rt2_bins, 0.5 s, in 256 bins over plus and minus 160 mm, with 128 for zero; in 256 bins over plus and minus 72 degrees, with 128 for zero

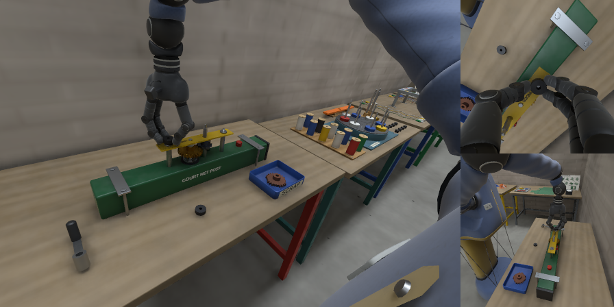R 675 -55 180, 0 0 -100, 82 57 0, 21, tips 0 -23 176, 15 22 178, -15 21 177. Camera 152 163 472, 65 -56 -51, -60 -79 11

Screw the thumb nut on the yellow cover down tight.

0 128 129 129 128 127 94 215 128 118 131 128 136 130 128 135 130
